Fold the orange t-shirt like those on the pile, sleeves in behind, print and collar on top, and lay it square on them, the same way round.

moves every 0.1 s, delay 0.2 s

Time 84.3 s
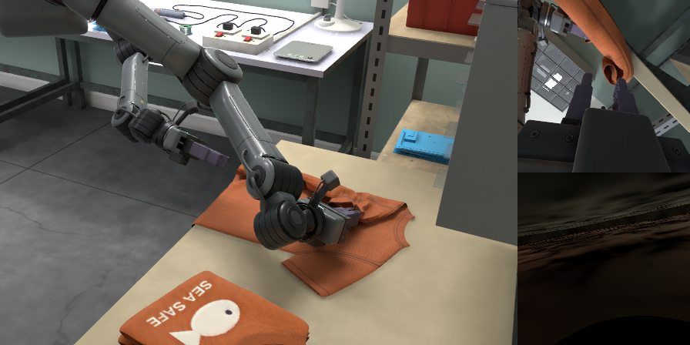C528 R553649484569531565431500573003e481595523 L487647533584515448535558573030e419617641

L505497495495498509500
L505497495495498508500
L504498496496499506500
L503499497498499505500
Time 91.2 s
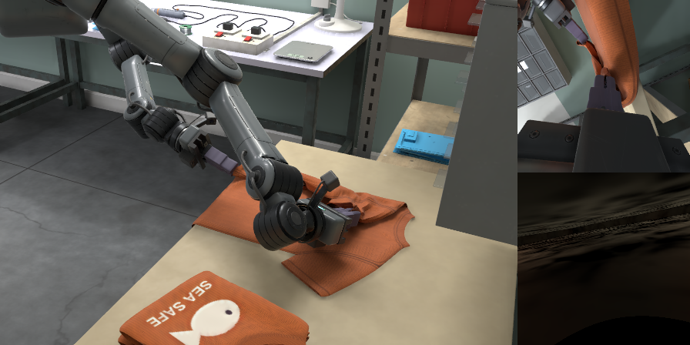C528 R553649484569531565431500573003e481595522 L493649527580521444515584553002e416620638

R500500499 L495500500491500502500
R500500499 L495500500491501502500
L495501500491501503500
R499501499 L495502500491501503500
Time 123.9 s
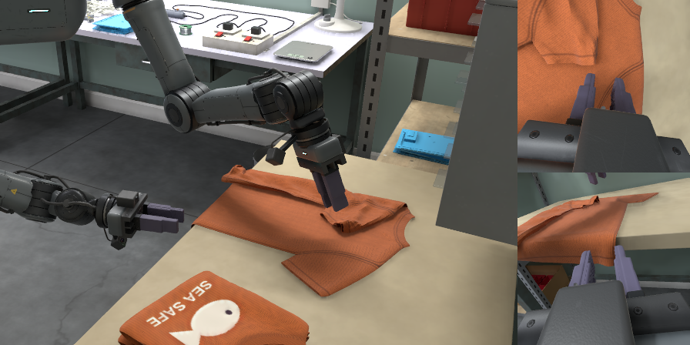C528 R469658488598500481481500402029e336622485 L542638474537591484537470412024e468621547

R501500499500505500500 L495502476507497501500
R502501500500505500500 L495502477507497500500
R503501501500505500500 L495502477508498498500
R503500501500505500500 L495503478508498496500
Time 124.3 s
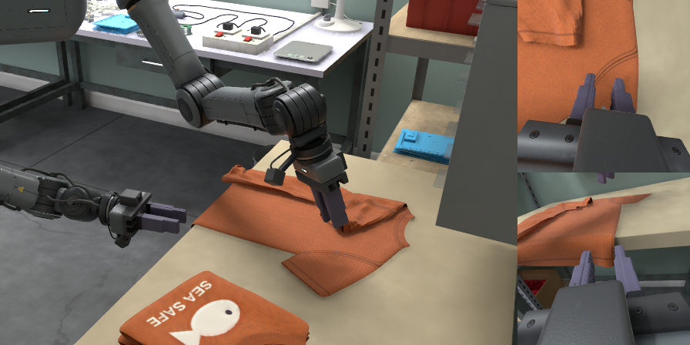C528 R469658488597500475475500403029e338624489 L540639463536593496542480411024e476613539

R502500500500505500500 L496503478508498495500
R502501500500504500500 L496504479507498496500
R502500500500504500500 L495505480507499496500
R502500500500504500500 L495505482507499496500
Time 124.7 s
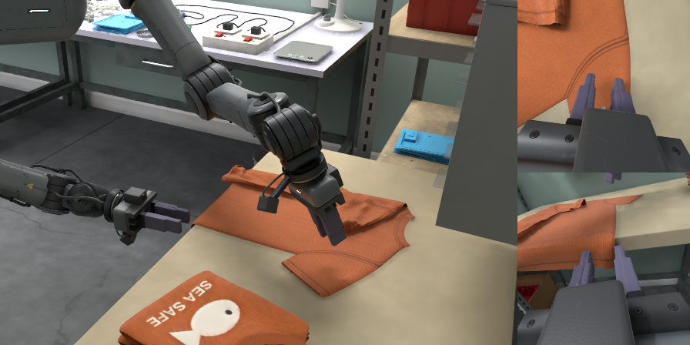C528 R471659488594500467467500406029e341625495 L538641451542590511544490411024e481602527

R502501500500504500500 L496505485506498496500
R503500500500503500500 L496506488506499496500
R504499500500502500500 L496506490505499497500
R504500499 L497507492503499498500
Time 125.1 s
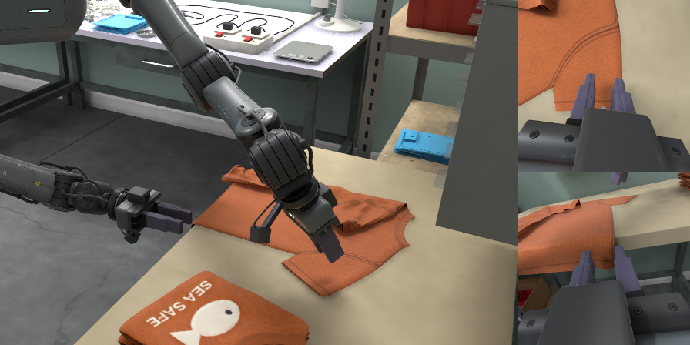C528 R471659488592500462462500408029e343625498 L536643445546586520546496411024e480595519

R506500499500501500500 L498508494502500498500
R506500499 L499509496
R506500500 L498511497
R505500500 L498510497
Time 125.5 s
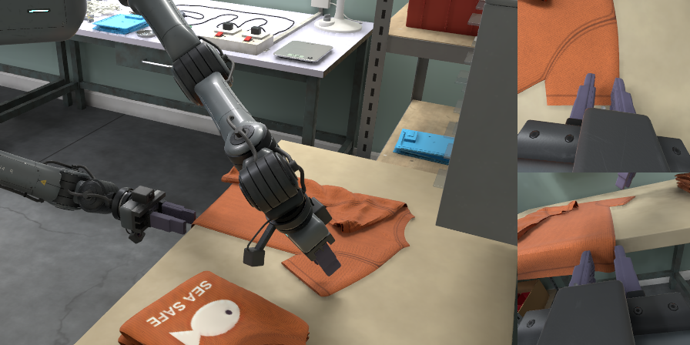C528 R473659488591500460460500409029e345625500 L535646441549583526547500412024e477590511

R504500500 L499507498
L500503499
R500500500500500500497
R500500500500500500509
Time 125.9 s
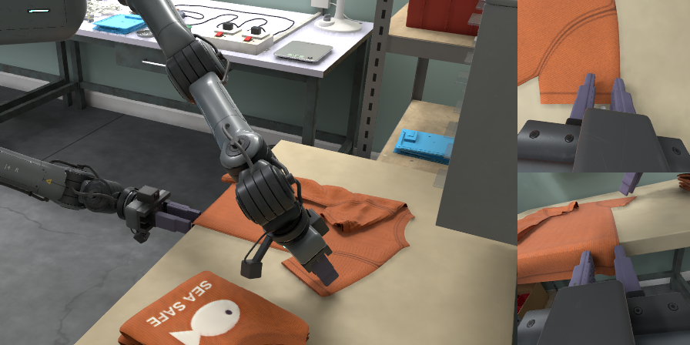C528 R476658488591500459459500409029e347625501 L534650440550583526547500412024e475588509

hold
hold
L500500500
hold
hold
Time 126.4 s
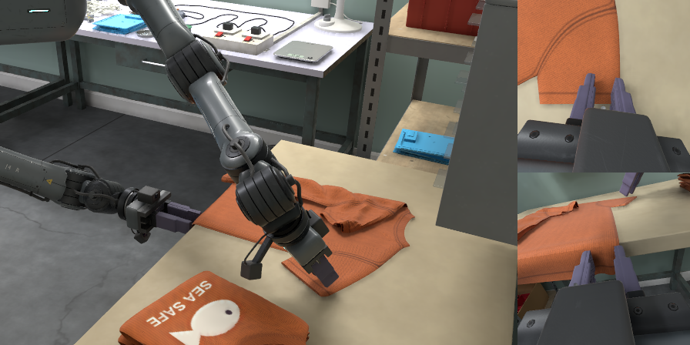C528 R476658488591500459459500409028e348625501 L535650440550583526547500412024e475588509

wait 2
L500502500
L500503500
L500503500
L500502500
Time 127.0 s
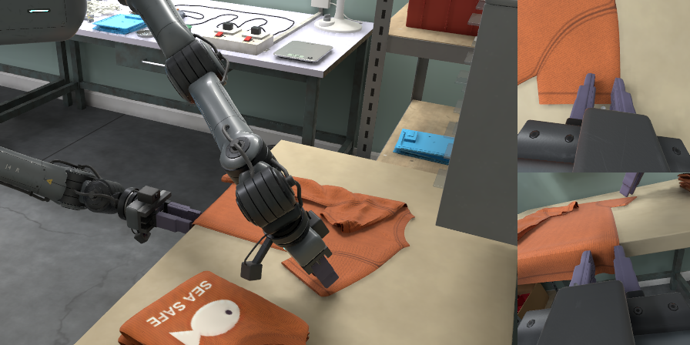C528 R476658488591500459459500409028e348625501 L535651440550583526547500412024e475588508

L500502500
hold
L500501500
L500502500
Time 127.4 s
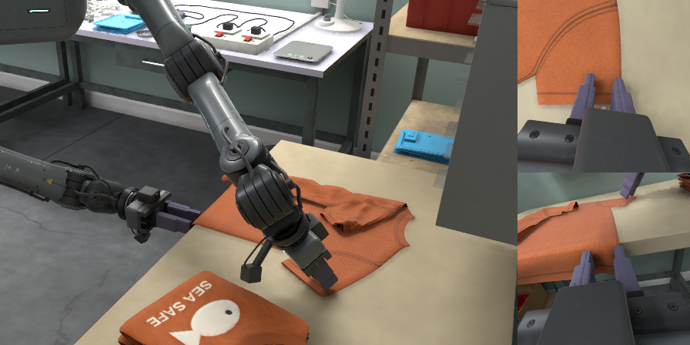C528 R476658488591500459459500409028e348625501 L534652440550583526547500412024e474588508

L500502500
L500502500
L500503500500500500495
hold
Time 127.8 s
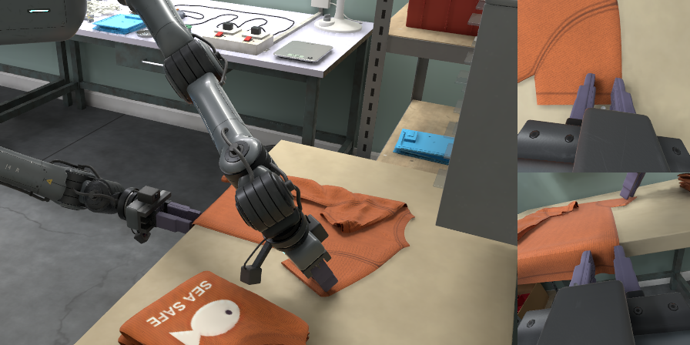C528 R476658488591500459459500409028e348625501 L534653440550583526547500412024e474588508

hold
hold
L500502500
hold
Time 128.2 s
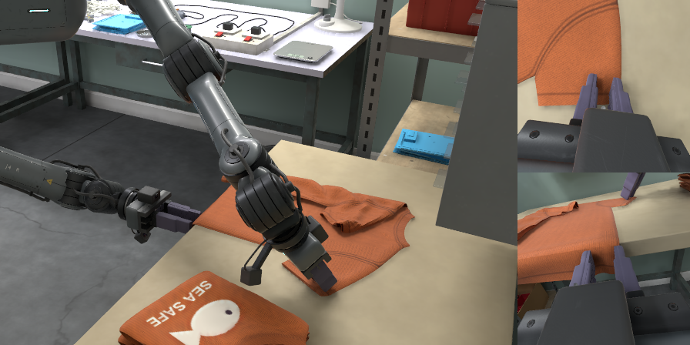C528 R476658488591500459459500409028e348625501 L535653440550583526547500412019e474587507

L500501500500500500496
hold
hold
L500502500
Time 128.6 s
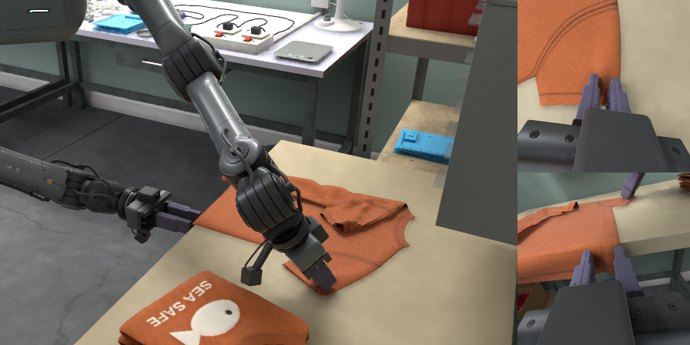C528 R476658488591500459459500409028e348625501 L535653440550583526547500412015e474587507

L500502500500500500496
hold
L499502501
hold
L499502501500500500497
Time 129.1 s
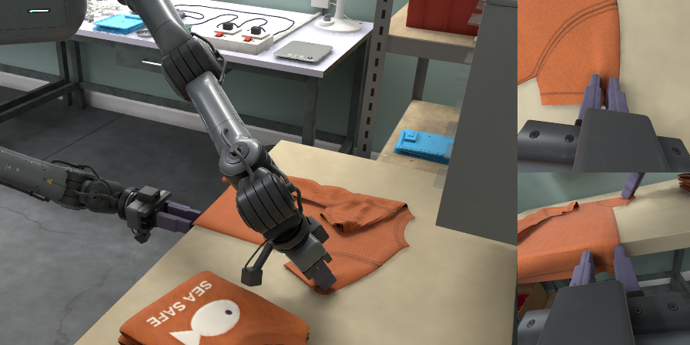C528 R476658488591500459459500409028e348625501 L535653440550583526547500412011e474586507

hold
hold
hold
L500502500500500501497
hold
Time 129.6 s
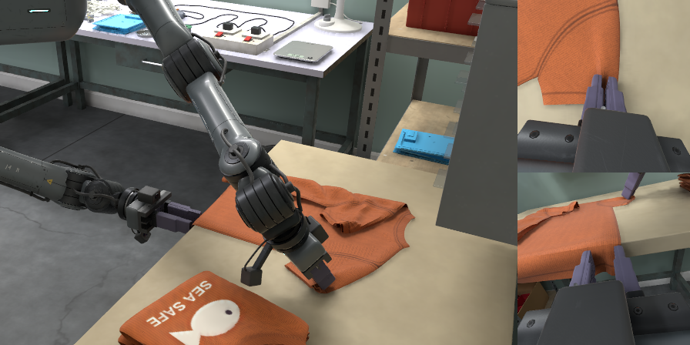C528 R476658488591500459459500409028e348625501 L535653440550583526547499412007e474587507

L499501501500500500504
hold
L500502500500500500495
L500502500
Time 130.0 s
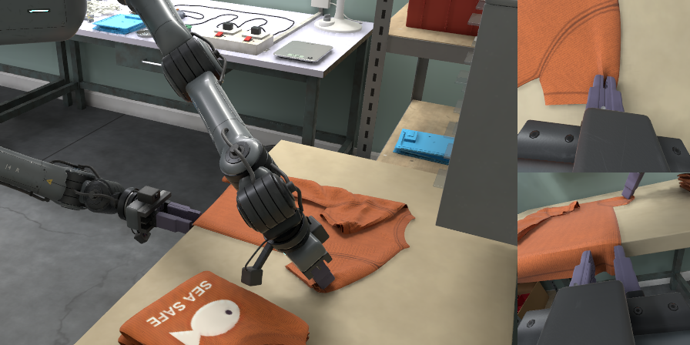C528 R476658488591500459459500409028e348625501 L535653440549583526547500412003e474587507

hold
hold
hold
hold
